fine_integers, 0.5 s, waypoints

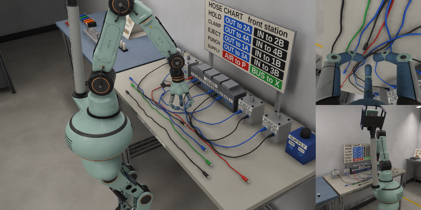R 291 -194 84, 2 -13 -99, 100 0 2, 24, tips 0 -20 133, 18 10 133, -17 10 133. Base. Camera -400 -1325 1004, 37 74 -56, 87 -48 -7
29147,-19379,8443,21472,21455,-1209,2429,0,-1999,13263,1769,1027,13259,-1740,985,13273,0,0,0

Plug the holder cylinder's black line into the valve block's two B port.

28791,-20301,8391,21450,21423,-1370,2428,0,-2014,13279,1757,982,13208,-1791,1047,13270,44,2,-10
